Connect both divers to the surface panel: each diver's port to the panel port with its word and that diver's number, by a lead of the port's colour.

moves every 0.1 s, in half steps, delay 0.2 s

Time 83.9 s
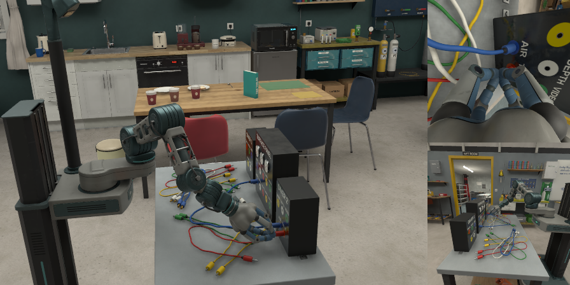C520 R542697565576565508553446434001t500489657i510500658m500509658r491500656e461600585

hold
hold
R517500509t500532477i453500457m500455458r541500462
R506500501t500522485i465500471m500467472r530500475
R498500500t500500496i493500491m500494491r504500493
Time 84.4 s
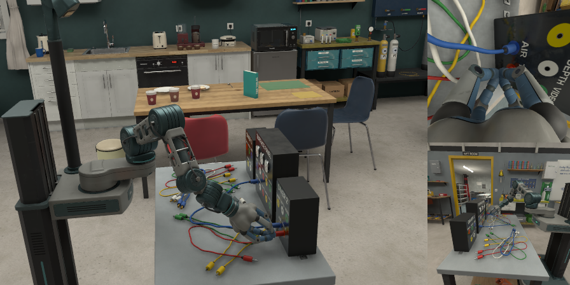C520 R542697565575565509554446435001t500489657i510500658m500509658r491500656e461600584

R494498501t500485501i515500499m500516499r484500501
R488492499t500482501i519500500m500519500r480500502
R475482494500500502500t500482502i520500502m500520502r480500503
R470472497499500514500t500491500i510500501m500510501r489500501
R464466507498498528500t500499500i502500500m500503500r497500500
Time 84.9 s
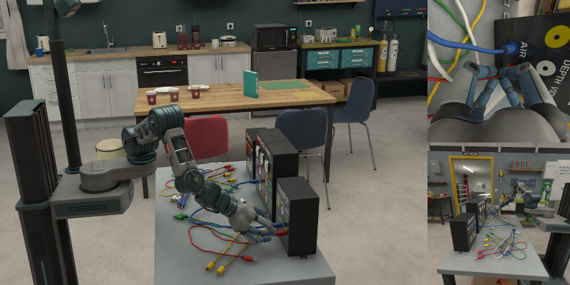C520 R541696565576564510555446436022t500478657i519500656m500519656r480500656e459600583

R459460532496490543500i499500500m500499500r502500500
R452454552492480551500
R458458572490464545500
R469466581489450535500e501472560
R477476582490440527500e508490547
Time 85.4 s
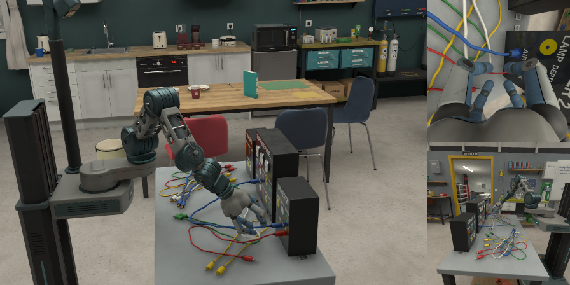C520 R530688570555583512572461442038t500471657i528500657m500528657r471500657e456586595

R484482586492436521500
R488490587495434514500
R492494585499432508500
R493498583504432504500
R494502585508432501500
